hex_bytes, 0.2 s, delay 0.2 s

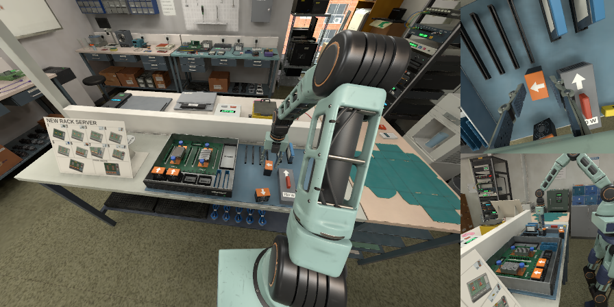R 203 617 506, 0 100 0, 98 0 -20, 54. Base. Head -1 47. Camera 697, 0 73 68, 100 0 0

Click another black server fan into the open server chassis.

7FD7F48188008008009BC800800800800800
